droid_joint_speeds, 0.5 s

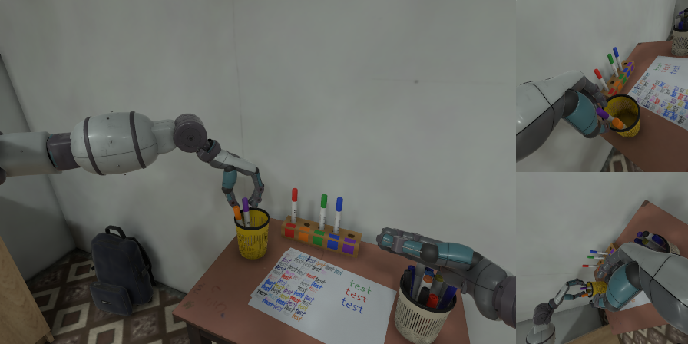R joints 19 30 -3 83 98 -68 40, 640 -245 248, -11 99 0, 81 10 -57, 40, tips 21 28 153, 34 88 155, 9 88 155. L joints 37 36 -41 92 44 -54 14, 692 156 145, -5 -13 -99, -92 39 -1, 30, tips 21 -33 153, 34 -83 155, 9 -83 154. Torso joints 561. Base. Camera 182 -328 595, 68 58 -45, 64 -77 -2

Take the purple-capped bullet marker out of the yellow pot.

[0.00, 0.00, 0.00, 0.00, 0.00, 0.00, 0.00, 0.66, 0.000, 0.000, 0.000, 0.000, 0.000, 0.000, 0.000, 0.000, 0.000, 0.00, 0.00, 0.00, 0.00, 0.00, 0.00, 0.00, 0.82, 0.000, -0.008, -0.001, 0.000, 0.012, 0.000, 0.001, 0.011, 0.000, 0.000, 0.000, 0.000, 0.000]
